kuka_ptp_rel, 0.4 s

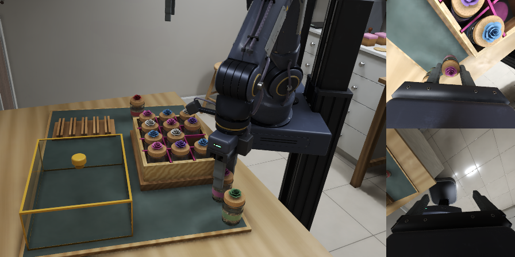R joints -12 13 10 91 -21 85 26, 414 -164 1124, 0 0 -100, 0 -100 0, 110. L joints 24 8 -44 109 -3 46 -92, 204 540 930, 0 1 -100, -46 -89 -1, 45. Torso joints 510. Base. Camera 266 1158 1384, 2 -87 -48, -100 -6 7

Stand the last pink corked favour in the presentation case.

L: PTP_REL {A1 -0.92, A2 -1.30, A3 -0.14, A4 -0.37, A5 -1.46, A6 1.43, A7 1.34}
L: GRIP(34.7)
